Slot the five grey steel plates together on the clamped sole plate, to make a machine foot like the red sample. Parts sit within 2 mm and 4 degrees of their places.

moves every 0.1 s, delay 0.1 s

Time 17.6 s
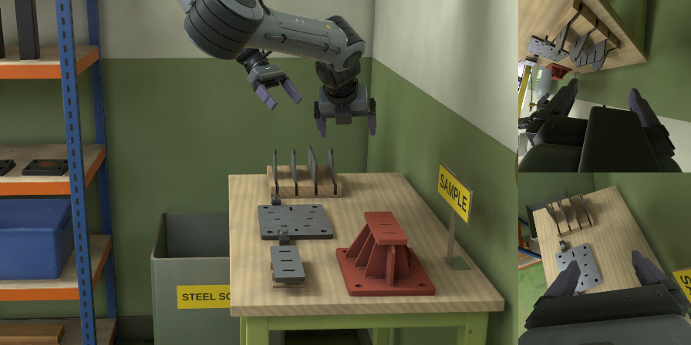C517 R549588619520574565598490481094e487521518 L522598743555562444572498569094e434494775

hold
R500497500 L500497500
R500490500e500491500 L500491500e500491500
R500482500e500482500 L500483500e500483500
R501477500e500478500 L500477500e500476501
R500476500e500478499 L500475500e500475501
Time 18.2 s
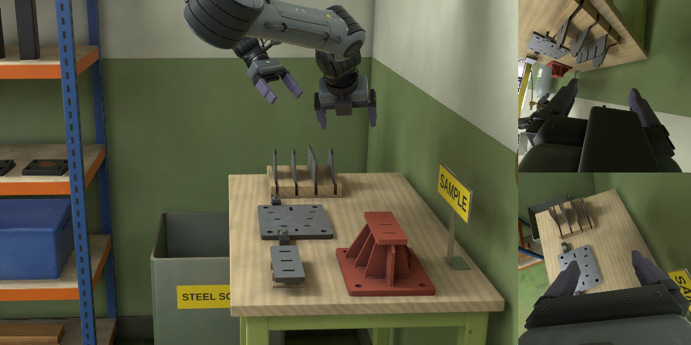C517 R549583619520574565598490481094e487517518 L522593743555562444572498569094e434490775

R500477500e500478499 L500476500e500477501
R500480500e500479500 L500480500e500479500
R500485500e500481502 L500485500e500486498
Re499489502
L500499500
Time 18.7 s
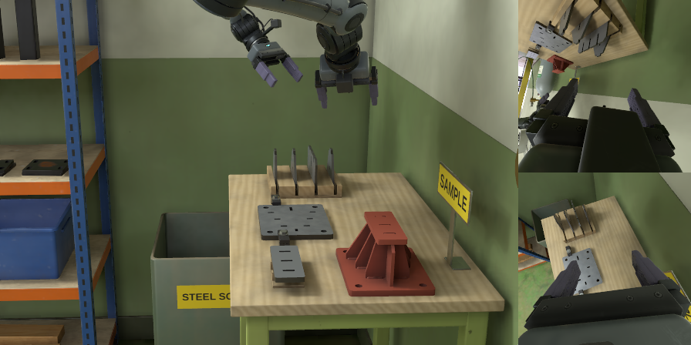C517 R549572619520574565598490481094e487505519 L522582743555562444572497569094e434478775

hold
hold
hold
R500499500
B508502500
B519504500
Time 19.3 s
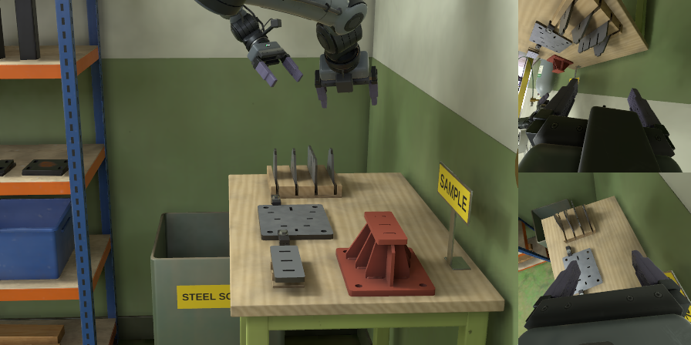C517 R549572619520574565598490481094e488505519 L522582743555562444572498569094e435478775

B527505500
B524504500
hold
hold
hold
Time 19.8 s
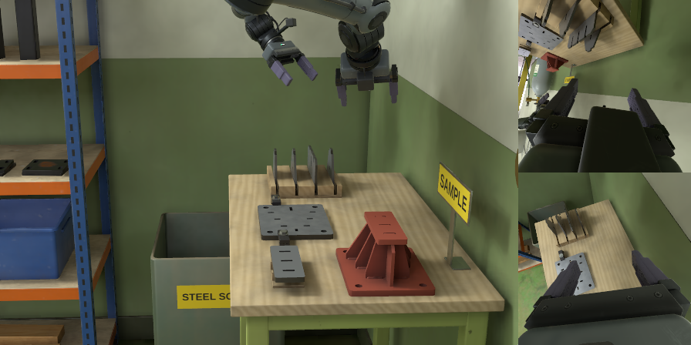C517 R560572621520574565598490481094e497505521 L532582745555562444572497569094e444478777

hold
hold
hold
L500501498497496504460
L501503496493492509460
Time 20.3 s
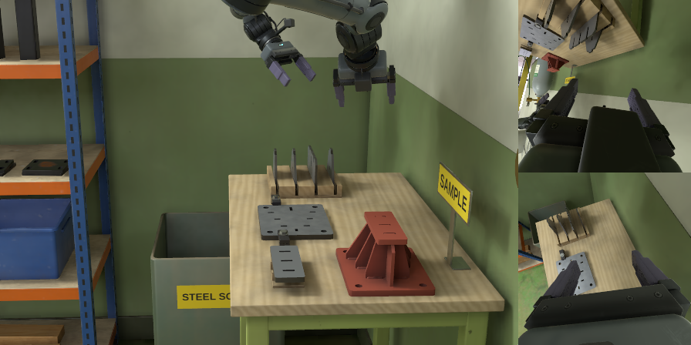C517 R559572621520574565598490481094e497505521 L531582745555562444572498569094e443478777

L501505494489487514460
L501506492486483518460
L501508490484479522460
L502508490483476525462
L502509489482474526500
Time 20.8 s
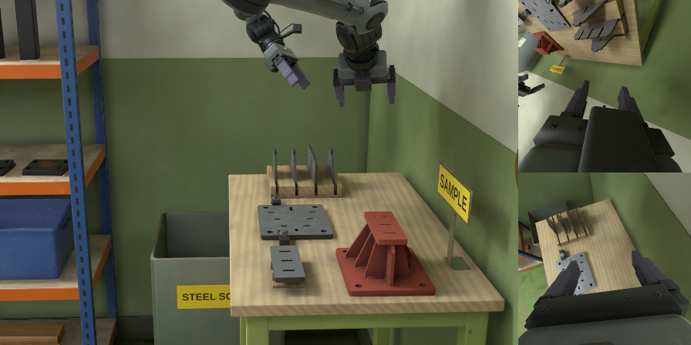C517 R559572621520574565598490481094e497505521 L532585742552565445547532582054e443482776

L502509489482473526500
L501509489483473526500
L502508490484473526500
L502509489484472526500
L502508489485472525500
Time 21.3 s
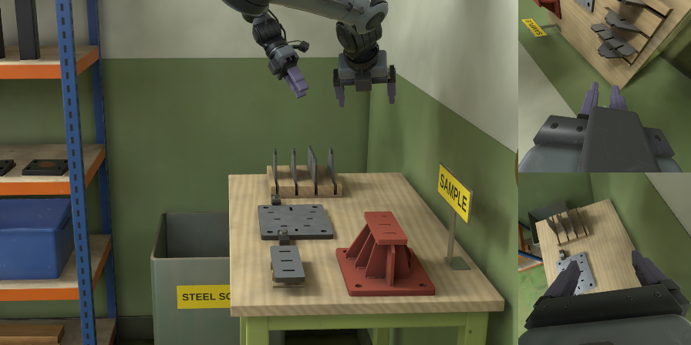C517 R559572621520574565598490481094e497505521 L532590736545572447480566572025e443490773

L501509489485472525500
L502508490486471525500
L502509489487470525500
L501509489487470525500
L501509489488470524500
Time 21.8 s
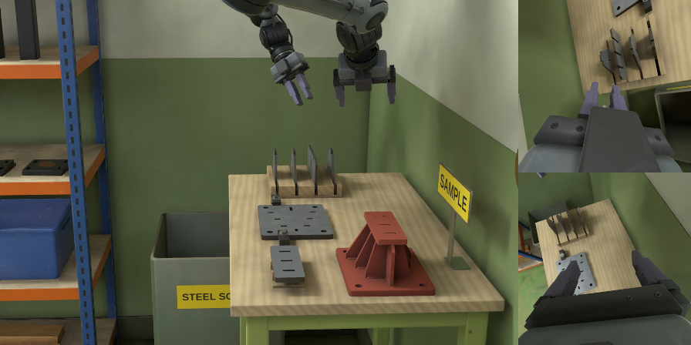C517 R559572621520574565598490481094e497505521 L534595729537578450417552519025e444502766

L502508490488469524500e503520485
L502508490489468524500
L501509489489468524500
L501509489490468523500
L502508489491468523500
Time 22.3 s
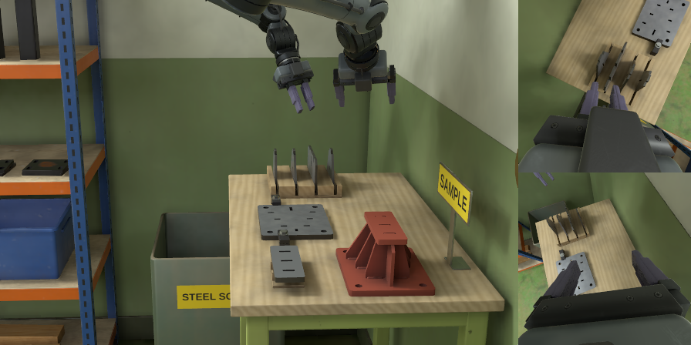C517 R559572621520574565598490481094e497505521 L534600723530582452410508457025e446512758

L501509489491468523500
L502508489492467523500
L501509489492466523500
L502509489493466522500
L502509490494466522500
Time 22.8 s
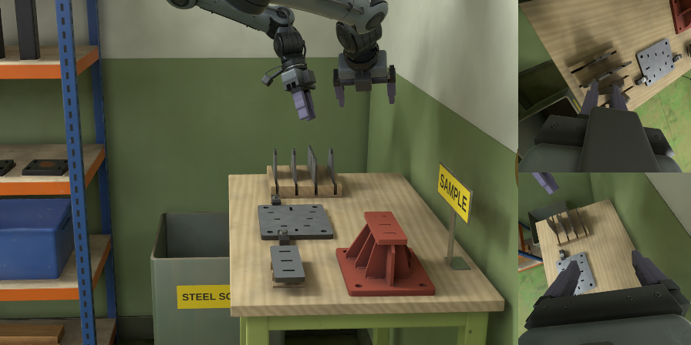C517 R559572621520574565598490481094e497505521 L535605717522587455458467415025e451521749

L502508489494466522500
L502508490495466521500
L501508489496465521500
L501508489496465521500
L502509489497465520500
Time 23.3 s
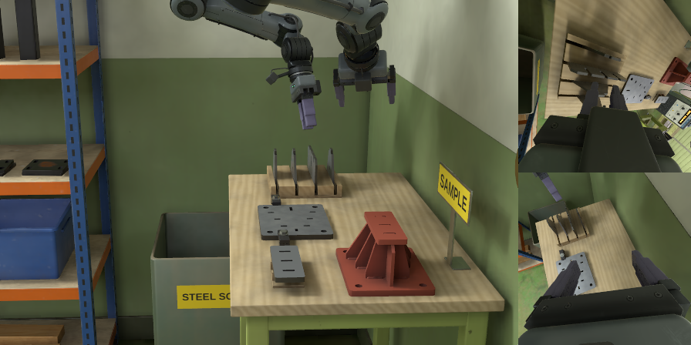C517 R559572621520574565598490481094e497505521 L536609712515590459526456414025e455526741

L502509490498464520500
L501508489498464520500
L501508489499464520500
L502508490500464519500
L501507491500467517500
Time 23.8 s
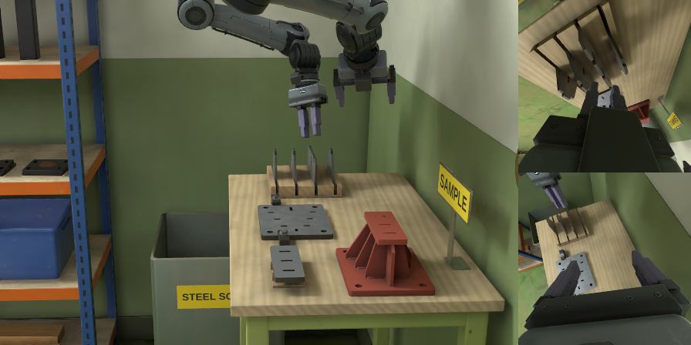C517 R559572621520574565598490481094e497505521 L537614706507592462586475456025e460531730

L501506492500471514500
L501505494501478511500
L500504495501485508500
L500502498501492504500
hold
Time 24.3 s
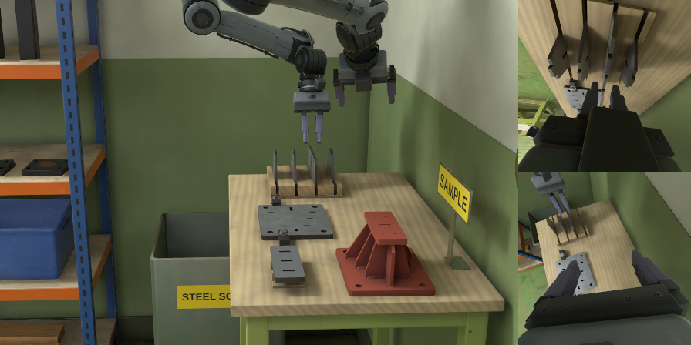C517 R559572621520574565598490481094e497505521 L537617702501594465600500504025e464533722

hold
hold
L500505500
L500511500
L501519500
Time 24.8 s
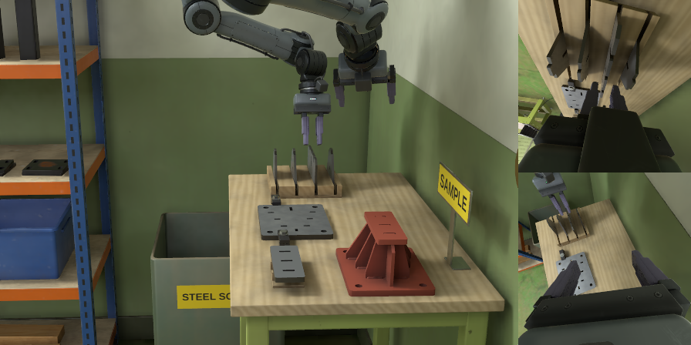C517 R559572621520574565598490481094e497505521 L537618702501594466600500504025e464533722

L501525500
L500528500
L500528500
L500521500
L500513500
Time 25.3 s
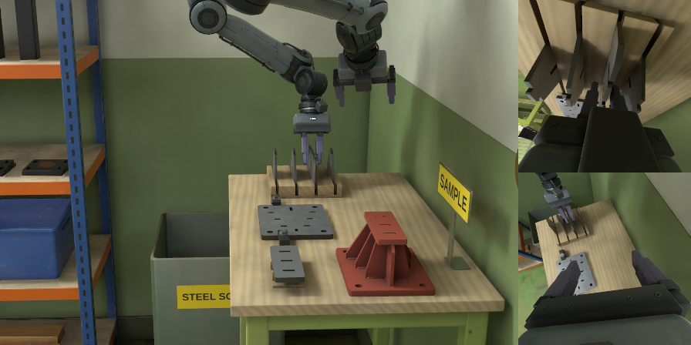C517 R559572621520574565598490481094e497505521 L537632702501594465600500504025e468533721

L500506500
hold
hold
L500500501500499500475
hold
hold
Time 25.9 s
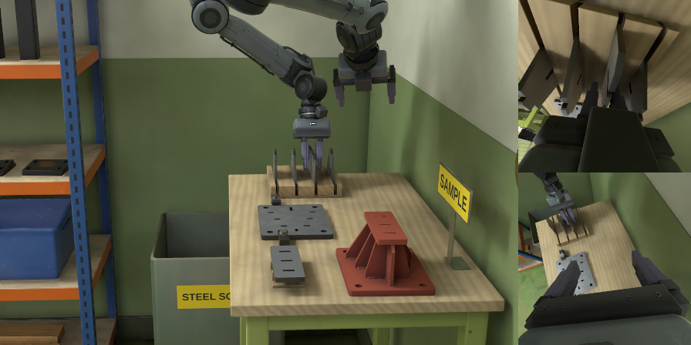C517 R559572621520574565598490481094e497505521 L537635702502594466600500505025e470532720

hold
hold
hold
hold
hold
L500494500
